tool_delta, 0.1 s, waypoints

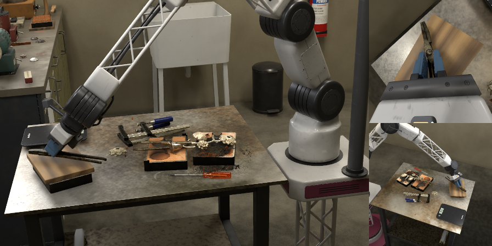R -419 668 1513, -62 75 22, 35 0 94, 17. Camera 752, -2 37 93, 100 5 0

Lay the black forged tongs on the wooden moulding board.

R498500516499500501483
